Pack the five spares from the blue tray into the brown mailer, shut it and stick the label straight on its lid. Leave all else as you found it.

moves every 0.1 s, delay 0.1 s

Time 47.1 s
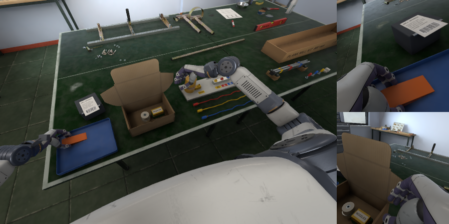C555 R514612367447583483442479579026t515526624i521567626m504567625r488568622l473570609e608599299 L374660315531594514545499411040t515480624i524425625m507425625r490460562l479461556e373591206

R471464497514507503500 L523475508r500500497l500499498
R466460497516508504500 L534477511501501499500
R463459497516508504500 L544477515r500499497l500499498
R462461499516508504500 L550477517
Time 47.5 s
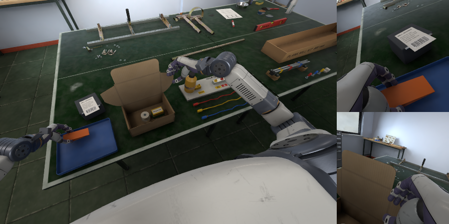C555 R503599367443582503450462578026t515526624i521567626m504567625r488568622l473570609e604602301 L382651318531594515545499411039t515480624i523426625m507426625r491460559l479460554e373591207

R462463501517508504500 L552476518e507513521
R460470505517508504500 L551477517500501499500i500506499r499499499l500499498e508513525
R458479510516508505500 L552478517e510515528
R460490514514507505500 L552480518e514518532
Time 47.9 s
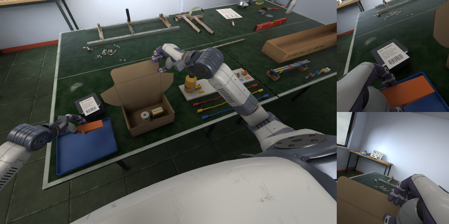C555 R487584368440575527461443572026t515526624i521567626m504567625r488568622l473570609e587610307 L402641325532594515544500410039t515480624i523426625m507426625r490459557l479459552e376596215

R466499515511506504500 L552482519r500499499e517518535
R477502511508504502500 L554485519e521518538
R490502505 L555488519500501500500e525517539
L555492520e528516540
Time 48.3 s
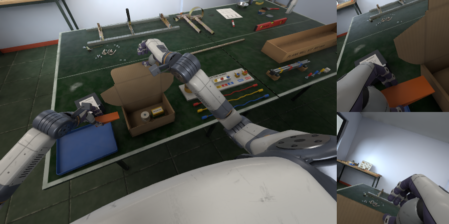C555 R473582374439566543470430565026t515526624i521567626m504567625r488568622l473570609e570617307 L424634332532593515544499410039t515480624i524426625m507426625r490458556l478458551e383603228

L555496521e531515541
L555500522e534514540
L554503523500501501500e537511539
L552507524e538509536
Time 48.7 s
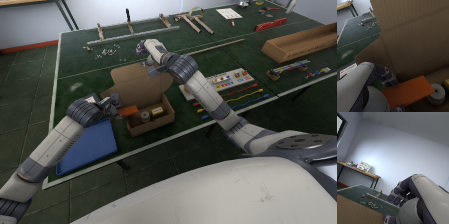C555 R473582374439566544471429564026t515526624i521567626m504567625r488568622l473570609e569617307 L446632341532594515543499410039t515480624i524426625m507426625r490458556l478458551e394609245

L552510524e540507533
R500500500 L547511523e538505529
L539510520500501500500
L525507514
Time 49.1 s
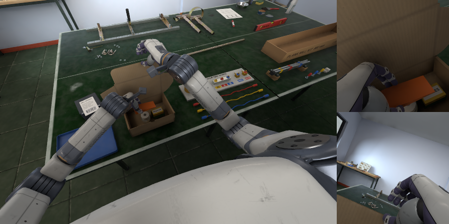C555 R473582374439566544471429564026t515526624i521567626m504567625r488568622l473570609e569617307 L466636351532594514542499409039t515480624i524426625m507426625r490458556l478458551e410612259

L511502507
L502500501
hold
Lt502488498m499507498r500499500
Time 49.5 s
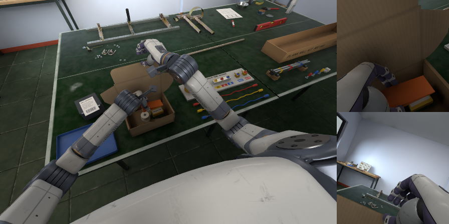C555 R473582374439566544471429564026t515526624i521567626m504567625r488568622l473570609e569617307 L473637354531594514541499409039t515480624i524426625m507426625r490458556l478458551e416612263

L500502500
L500514500
L499526499
L499531498
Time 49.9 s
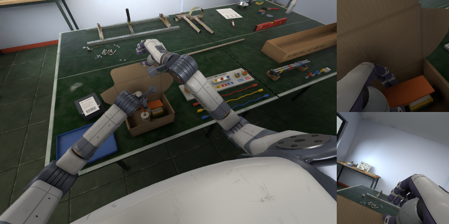C555 R473582374439566544471429564026t515526624i521567626m504567625r488568622l473570609e569617307 L473639354532594514541499409039t516480624i524426625m506426625r490457556l478458551e416613262

L499527499t500491499i499504500m500505499
L500518499t500497500i500501500m500502500
L500509499t500501500i500499500m500499500
Lt500503500i500497500m500497500
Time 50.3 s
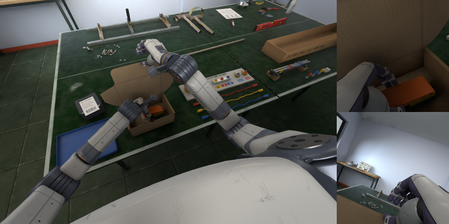C555 R473582374439566544471429564026t515526624i521567626m504567625r488568622l473570609e569617307 L473650354532594514541499409040t516481624i523425626m506426625r490457556l478458551e417616259

L500501500t500503500i500496500m500496500
hold
Li500499500r500502502l500501502
Lm500499500r500503504l500501503
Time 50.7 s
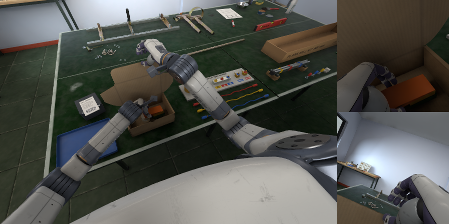C555 R473582374439566544471429564026t515526624i521567626m504567625r488568622l473570609e569617307 L473651354532594514541499409047t516484624i524422625m506422625r490457556l478458551e417616258

L500492500t499501500r500502507l501503504e497496503
L500480499r500501504l501501505e495493506
L500474495503500502500r500500503
L501478486507500504500r500500502l500500503
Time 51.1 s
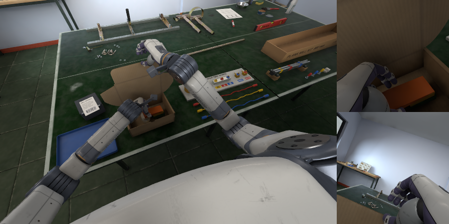C555 R473582374439566544471429564026t515526624i521567626m504567625r488568622l473570609e569617307 L472647354532594514541499409048t515485624i524422625m506422625r490460562l479461555e416615259

L502483476512501506500
L503485468516502508500r500500502l500500502
L504489465518502508500r500500502
L504495465519502509500e489511467
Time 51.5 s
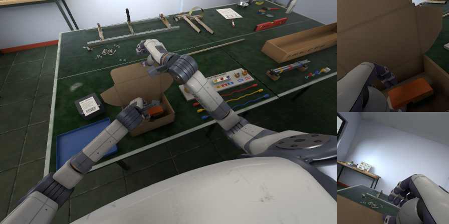C555 R473582374439566544471429564026t515526624i521567626m504567625r488568622l473570609e569617307 L473639346524593528540516410048t515485624i524422625m506421625r490460564l479461558e413618253

L502505469518502509500i500499500
L500515474518502509500r500500501
R500506499t500502500i500498500m500499500r500497500l500497500 L499524479516502507500
R500514498501500500500t501511498i500493498m500497499 L500529484513502506500
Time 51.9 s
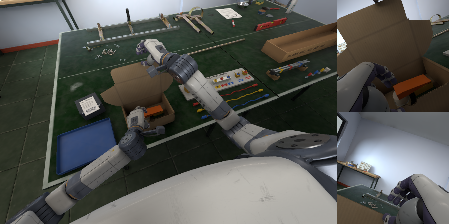C555 R473582374439566544471429564026t515526624i521567626m504567625r488568622l473570609e569617307 L473640334514585550534544417049t515485624i524421625m506421625r490460566l479461559e409622239

R500520498t500503499i500497499m500499499r500497500 L501528488508501504500e501506481
R500521500t501512497i500493498m500496499 L503523490504500502500e502504488
R500517500t499500500i500500501m500499500 L503515492
Rt501509498i500496499m500497500r500497500l500497500
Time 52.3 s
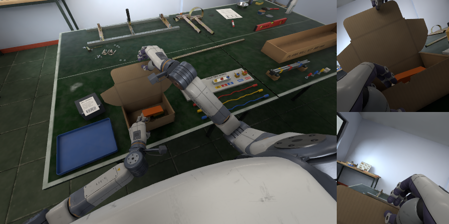C555 R473588374439565545471429564015t516533623i521562624m504565624r488565622l473567609e570620303 L474650329510579561529556423049t515485624i524421625m506421625r490460566l479461559e409625230

R500502500t501507498i500496499m500498499r500495500l500495500 L500502499
Rt500503500i500497499m500498500r500498500l500498500 Li500501500
Rt500507498i500495499m500498500r500496500l500496500
Rt501516494i499490497m500496499
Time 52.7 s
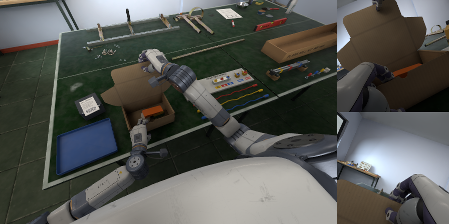C555 R473591374439565545471429564008t516538622i521560624m504562624r488561622l473563609e571621302 L474652328510579561530556423049t515485624i524420625m506421625r490460566l479461559e410625229

R501501497504500502500t502518492i499488496m500495498
R503502492511500505500t502519492i499487495m500494498r500497500l500497500
R505503488516500507500i500486495r500497500l500497500
R506504486518500508500i500485495
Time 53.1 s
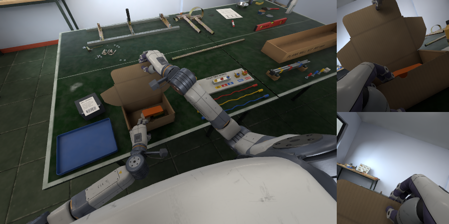C555 R473591373437561548473424560002t516542621i520560625m504557623r488558622l472560609e571623298 L474652328510579561530556423049t515485624i524421625m506421625r490460566l479461559e410625229

R506505486519500509500i500484494m500497499r500498500l500498500
R506506486519500509500t501518492
R506508486518500508500
R506509486518500508500
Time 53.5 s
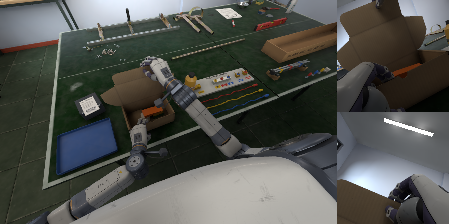C555 R475592367431540561482410539002t517541622i522560625m504556623r488555622l472559609e571630282 L474652328510579561530556423049t515485624i524421625m506421625r490460566l479461559e410625229

R506512486516500507500t500518492i498483494l501498499
R505514487513500506500
R504516489508500504500
R504518491504500502500t500518492i499482493m501495498r500498500l500499500
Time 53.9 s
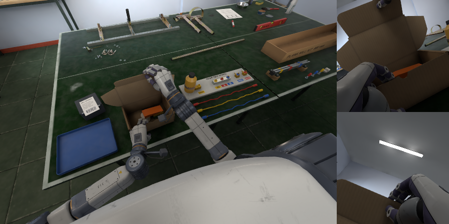C555 R478595362428520567491402519001t517542621i521559625m504556623r488555622l473558609e567634268 L474652328510579561530556423049t515485624i524421625m506421625r490460566l479461559e410625229

R503519494
R501521497t500514494m500494498
R500523500i498482493m500493498r501495498
R499524502
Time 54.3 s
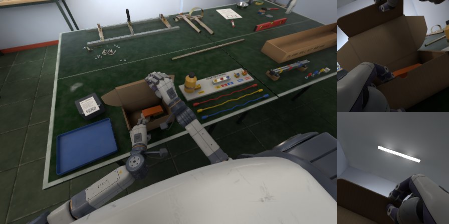C555 R480601358428515568493401515000t517545621i522558625m504557623r487555622l473558609e567634262 L474652328510579561530556423049t515485624i524421626m506421625r490460566l479461559e410626229

R498523504t500508497i498493498m500497499r500497499
R498523505500500500500t501502499i500502501m500501500r499500500 Li500502500
R497523506t501501499i501505501m500503500r500501500l500503500
R497522506500500500500
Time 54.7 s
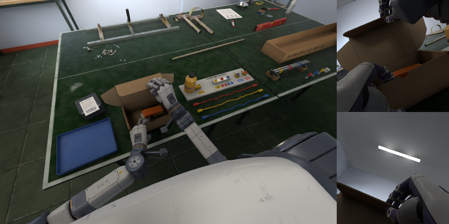C555 R480608359428514568494401514000t515541623i521555625m504557624r487557623l473557609e565635260 L474652328510579561530556423049t515485624i524421626m506421625r490460566l479461559e410625229

R497521507500500500500r501498499 Li500502499
R496520509
R497513506498501500500t500491500i500509500m500508499r500508498l499512500 L497494500
R500500499495501498500t500487500i499509500m500509499r501508497 L491482501i500501500
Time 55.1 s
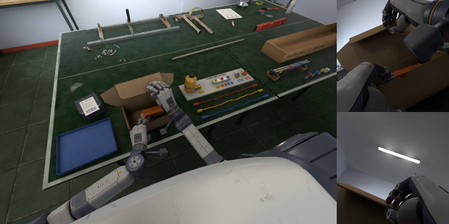C555 R479615361428512568494401511008t515538623i523559625m504562625r487564624l473560609e562635261 L474652328510579561530556423049t515485624i524422625m506421625r490460566l479461559e410626229

R503488492493501496500t500484501i498508500m500509499r501507497l500509500 L481471500t500506500i500494500m500494500
R505478488492502495500t500491501m500506500r501503497l500503500 L472468497500499501500i500493501e474486497
R505475486491503495500t500497501i499501500m500504501l500501500 L463469496500498502500e470482495
R505470487489503494500i499500500m500498501r500498500 L457470497501497502500m500498500e468479492
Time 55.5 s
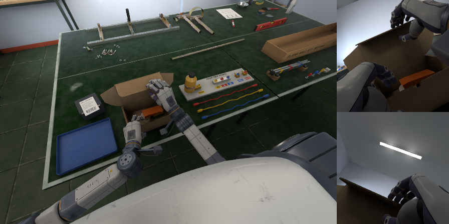C555 R480612358430520569490402518032t515524624i522570625m504573624r488573621l473571609e566635258 L467642327509579561530556423056t515489625i524418625m506417625r490460566l479461559e404622228

R506469488489503493500t500487501i499515500m500510501r500511501l500514500 L452473501501496502500e468477490
R507469490489503493500t500485500i499518499m500511500r500513501l500516500 L451477505501496502500e469475491
R509477497490503494500i500513500 L450480509501497503500
R512488509493502496500 L450482512501497503500
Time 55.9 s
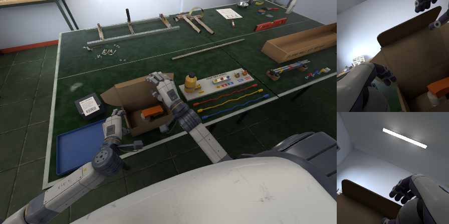C555 R483599353436538567482408535056t515513624i520584625m504582625r488583621l472585609e573633260 L446630328503578562532558425060t515491624i524415626m506415625r490460566l479461559e388610224

R518499523494502496500 L450483516501496503500
R525505535493502495500 L451484520501496503500
R530508541492502495500 L455483526501497503500e484479506
R533511543492502494500 L461483533502497503500e489483514
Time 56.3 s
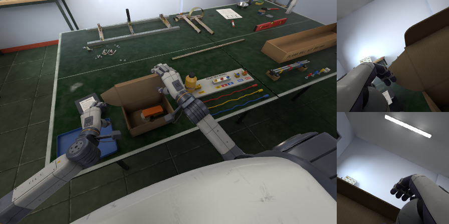C555 R489598360440547565478413543061t515509624i521585626m504585625r488585621l473588609e580630269 L428624333498578563533560427061t515491624i524415626m506415625r490460566l479461559e382604222

R533513543492502494500 L470483540502497503500e497489525
R532513543492503494500 L480484546501497504500e504495534
R531514544492503494500 L489485546e508497537
R528515546491503494500 L496488540501499503500e510499533
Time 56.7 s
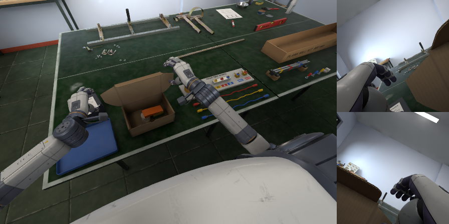C555 R502603378447559561472420553061t515509624i521585626m504585625r488585621l473588609e593620283 L415617348492576564533563429061t515491624i524415626m506415625r490460566l479461559e379598231

R521515545491503494500 L499492527501499502500
R510515541491503494500e503476535 L501496512
R497513533492503495500e491486531
R487511525493504497500e481496525
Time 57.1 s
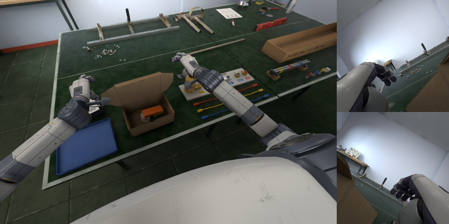C555 R511610395454570554468430564061t515509624i521585626m504585625r488585621l473588609e599609297 L414613360489576564532564430061t515491624i524415626m506415625r490460566l479461559e382598241

R484508515495503498500e480503516
R491504507e488503507
hold
hold
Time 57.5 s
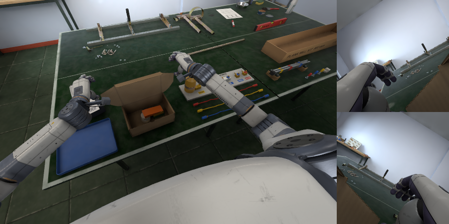C555 R507614403459576550468436570061t515509624i521585626m504585625r488585621l473588609e593608304 L414614360489576565532564430061t515491624i524415626m506415625r490460566l479461559e383598241

R500500499 L500500500
hold
hold
L499501500
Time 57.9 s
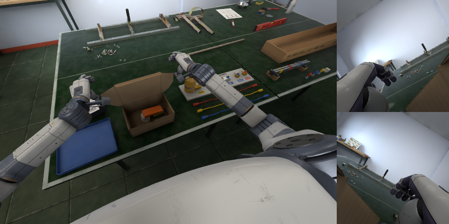C555 R507614403458576551468436570061t515509624i521585626m504585625r488585621l473588609e592609304 L414614360489576565532564430061t515491624i524415626m506415625r490460566l479461559e382598241

R499500500
hold
hold
hold
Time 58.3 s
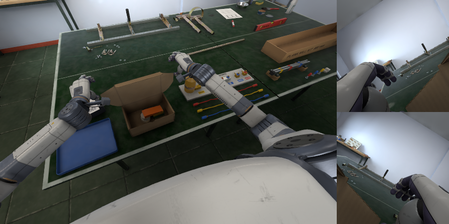C555 R506614403458576551468436570061t515509624i521585626m504585625r488585621l473588609e592609304 L413614360489576565532564430061t515491624i524415626m506415625r490460566l479461559e382598241

R493500495499499500500 L509500502
R486500490498497500500 L517500503499501498500
R488501485494494501500 L520501497496504495500
R497502483490492501500 L516502490493507492500
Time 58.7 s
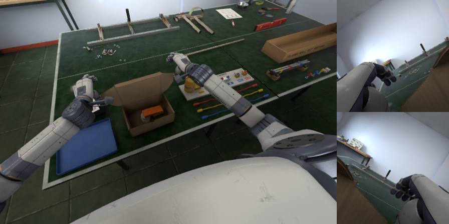C555 R503614399457577546466438571061t511510624i521585626m504585625r488585621l473588609e593608305 L418614360492577563532562428060t511491624i524415626m506415625r490460566l479461559e384599242

R500502479488491500500t504499501 L516502486492509491500
R499502478487491500500t506499501 L517502487492510490500t506500500
R495503480487492501500t508500501 L519502490493509490500t508500501
R492503481487492501500t509501501 L520502493493508490500t509500501e494489503
